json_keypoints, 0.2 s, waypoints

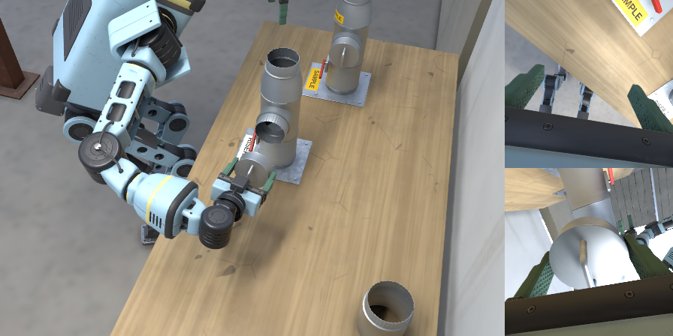R 252 -590 172, 58 79 -18, -79 60 9, 87. L 457 -42 237, 0 0 -100, 0 -100 0, 110. Base. Camera 48 -1400 1160, 16 63 -76, 97 -23 1
{"right": {"points": [181.8, -685.0, 193.5, 294.2, -622.0, 167.6, 209.0, -557.5, 177.0]}, "left": {"points": [456.8, -42.5, 356.6, 456.8, -107.5, 236.6, 456.8, 22.5, 236.6]}, "base": [0.0, 0.0, 0.000]}

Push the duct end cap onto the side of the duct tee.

{"right": {"points": [207.7, -666.3, 185.5, 311.3, -590.3, 178.2, 233.0, -540.1, 181.1]}, "left": {"points": [456.9, -42.5, 356.3, 456.9, -107.5, 236.3, 456.9, 22.5, 236.3]}, "base": [0.0, -0.1, 0.000]}
